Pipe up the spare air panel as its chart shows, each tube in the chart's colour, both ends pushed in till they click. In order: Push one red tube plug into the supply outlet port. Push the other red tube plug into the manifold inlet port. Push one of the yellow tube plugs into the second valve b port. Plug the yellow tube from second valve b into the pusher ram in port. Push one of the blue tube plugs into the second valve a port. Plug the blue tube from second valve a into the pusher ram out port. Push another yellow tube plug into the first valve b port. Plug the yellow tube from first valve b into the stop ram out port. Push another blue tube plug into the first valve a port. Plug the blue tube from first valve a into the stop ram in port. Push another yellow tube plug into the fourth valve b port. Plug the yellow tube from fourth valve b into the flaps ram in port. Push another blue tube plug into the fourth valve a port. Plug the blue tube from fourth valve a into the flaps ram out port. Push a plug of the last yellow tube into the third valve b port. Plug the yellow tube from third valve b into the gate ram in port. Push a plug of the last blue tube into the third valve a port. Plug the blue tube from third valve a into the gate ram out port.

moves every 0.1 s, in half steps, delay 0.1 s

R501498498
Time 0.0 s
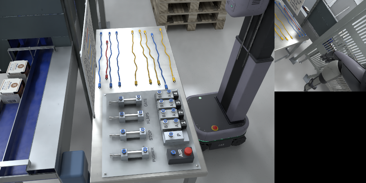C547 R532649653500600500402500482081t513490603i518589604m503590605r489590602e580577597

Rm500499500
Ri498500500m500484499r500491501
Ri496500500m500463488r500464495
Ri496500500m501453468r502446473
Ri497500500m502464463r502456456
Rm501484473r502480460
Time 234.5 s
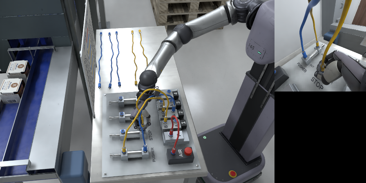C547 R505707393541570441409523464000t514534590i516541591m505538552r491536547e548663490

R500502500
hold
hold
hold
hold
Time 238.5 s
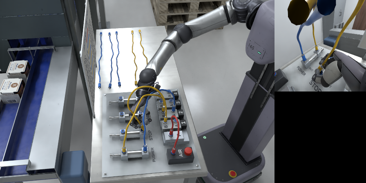C547 R503705394538564433409513461008t515524591i515554591m505537562r492533556e549665495

R504494500480500507500
R504492500471500511500
R505492503469502510500
R503494502476502509500
hold
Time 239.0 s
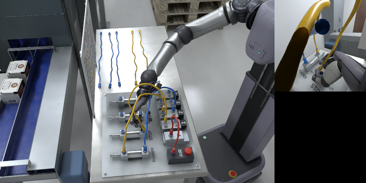C547 R503703394534555423408502460008t515524591i515554591m505537562r492533556e552670498

hold
hold
hold
hold
Rt500498500i499502500
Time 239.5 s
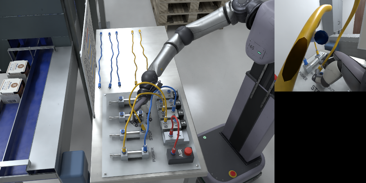C547 R503703394533553422408500460008t515524591i515554591m505537562r492533556e552671499

hold
Rt500499500
hold
R501502498500500500500
R497508501
R494514503
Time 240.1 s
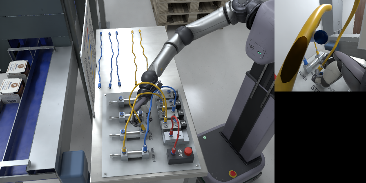C547 R503704394534553422408500460011t515523591i514556592m505537562r492533556e553671498

R491516504
R494514503
R496508502
hold
R501502498500500500500
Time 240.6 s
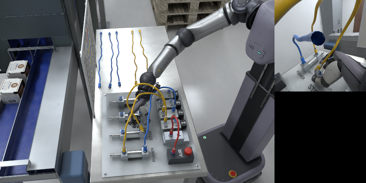C547 R501706395534553422408500460011t515523591i514556592m505537562r492533556e553672497

hold
hold
R503498499
R503498499t500504500i501496500
R506498494t500505500i501495500
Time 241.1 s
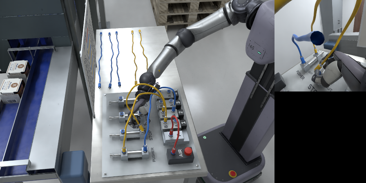C547 R501707395534553422408500460010t515524591i514556592m505537562r492533556e553672497

R508498491
R508496491i500495500
Ri500495500
Rt500497500i500499500
Rt500502497i501496497m500500499r500500499
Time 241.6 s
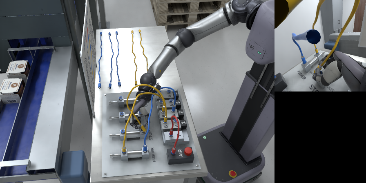C547 R502706394534553422408500460004t515527591i515550592m505537562r492533556e553672497

R504498498t501507496i502492495m500500497r500500497
R505498499t501509496i502491496
R505498499t501506498i501494498m500500497
R504500500t500505499i500496499m500500497r500500498
R504504500t499506498i500495498r500500498
